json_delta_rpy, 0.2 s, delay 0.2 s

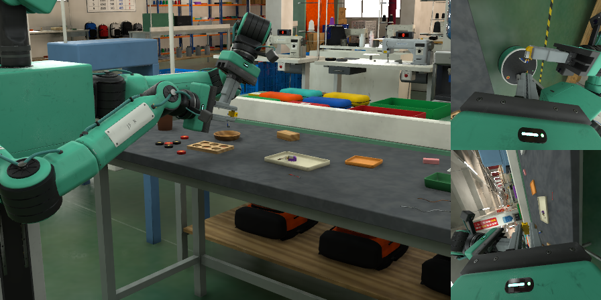R 468 333 202, 16 95 -27, -4 -26 -96, 16. L 420 366 221, -8 -49 -87, -15 -86 49, 1. Camera 1403 -721 458, -65 72 -24, 74 67 -1

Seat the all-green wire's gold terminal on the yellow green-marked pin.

{"right": {"grip": 0.00}, "left": {"position": {"x": 0.2, "y": -0.8, "z": -0.5}, "grip": 0.00}}
